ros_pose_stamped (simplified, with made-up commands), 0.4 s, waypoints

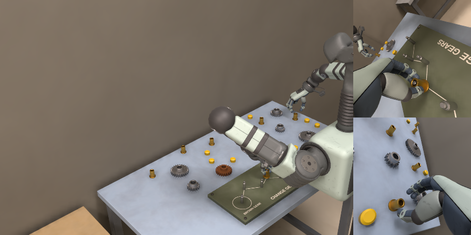R 556 -424 56, 0 0 -100, 62 79 0, 34, tips 13 16 104, 20 62 105, 5 63 105, -8 34 56. L 337 53 52, 0 0 -100, -3 100 0, 13, tips 13 -27 104, 20 -53 105, 6 -53 105, -8 -36 47. Base. Camera -586 1197 1209, 68 -52 -52, -63 -77 -6
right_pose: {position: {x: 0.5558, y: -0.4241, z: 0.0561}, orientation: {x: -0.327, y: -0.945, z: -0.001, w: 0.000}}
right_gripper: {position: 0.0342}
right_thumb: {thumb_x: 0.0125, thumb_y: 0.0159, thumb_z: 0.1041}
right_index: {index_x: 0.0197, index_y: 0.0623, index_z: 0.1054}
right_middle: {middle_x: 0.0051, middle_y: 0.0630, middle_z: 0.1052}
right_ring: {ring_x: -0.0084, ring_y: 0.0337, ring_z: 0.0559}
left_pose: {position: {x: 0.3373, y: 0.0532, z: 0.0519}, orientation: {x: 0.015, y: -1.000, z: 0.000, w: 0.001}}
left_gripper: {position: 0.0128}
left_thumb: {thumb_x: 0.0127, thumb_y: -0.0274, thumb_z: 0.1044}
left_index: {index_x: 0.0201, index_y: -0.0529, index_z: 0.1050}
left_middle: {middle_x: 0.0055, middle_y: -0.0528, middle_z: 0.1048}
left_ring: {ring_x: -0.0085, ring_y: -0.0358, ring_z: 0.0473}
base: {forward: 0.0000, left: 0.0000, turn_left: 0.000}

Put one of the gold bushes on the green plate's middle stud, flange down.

right_pose: {position: {x: 0.5557, y: -0.4240, z: 0.0562}, orientation: {x: -0.327, y: -0.945, z: -0.001, w: 0.000}}
right_gripper: {position: 0.0341}
right_thumb: {thumb_x: 0.0118, thumb_y: 0.0161, thumb_z: 0.1044}
right_index: {index_x: 0.0197, index_y: 0.0623, index_z: 0.1046}
right_middle: {middle_x: 0.0051, middle_y: 0.0631, middle_z: 0.1052}
right_ring: {ring_x: -0.0084, ring_y: 0.0344, ring_z: 0.0554}
left_pose: {position: {x: 0.3373, y: 0.0533, z: 0.0434}, orientation: {x: 0.015, y: -1.000, z: 0.001, w: 0.001}}
left_gripper: {position: 0.0000}
left_thumb: {thumb_x: 0.0138, thumb_y: -0.0386, thumb_z: 0.1012}
left_index: {index_x: 0.0191, index_y: -0.0470, index_z: 0.1032}
left_middle: {middle_x: 0.0053, middle_y: -0.0478, middle_z: 0.1028}
left_ring: {ring_x: -0.0085, ring_y: -0.0358, ring_z: 0.0472}
base: {forward: 0.0001, left: 0.0000, turn_left: 0.000}
